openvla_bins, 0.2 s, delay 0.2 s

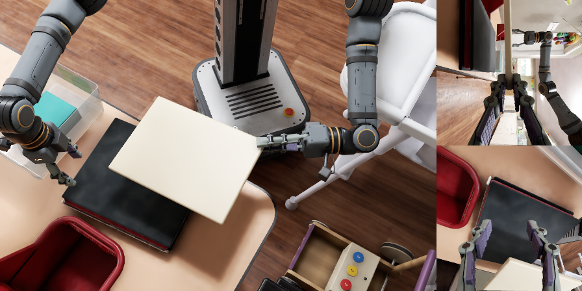R -344 51 943, 18 47 86, 3 -88 47, 60. L 108 -2 949, -100 6 3, -6 -47 -88, 11. Camera 994, 0 -47 -88

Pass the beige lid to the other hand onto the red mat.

127 134 140 128 128 128 145 128 135 141 128 128 128 0
